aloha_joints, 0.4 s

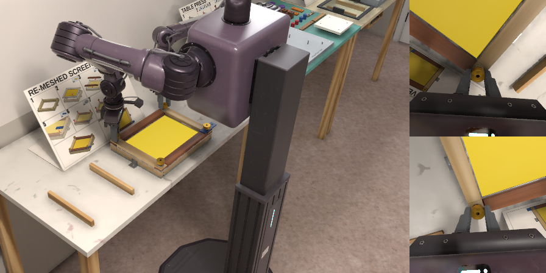R joints 70 40 -93 99 -76 -17 161, 432 -156 68, 0 0 -100, 24 97 0, 25. L joints 99 21 -133 101 -50 1 -160, 434 113 67, 0 0 -100, -54 84 0, 25. Torso joints 823. Base. Camera -576 1069 1131, 44 -66 -61, -80 -59 7
[1.733, 0.364, -2.316, 1.760, -0.873, 0.026, -2.798, 0.23, 1.228, 0.696, -1.630, 1.728, -1.330, -0.304, 2.818, 0.23, 0.823, 0.000, 0.000, 0.000]

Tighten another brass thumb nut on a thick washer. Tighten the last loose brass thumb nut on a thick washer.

[1.733, 0.360, -2.312, 1.759, -0.876, 0.029, -2.794, 0.37, 1.230, 0.696, -1.629, 1.726, -1.333, -0.301, 2.817, 0.34, 0.823, 0.000, 0.000, 0.000]
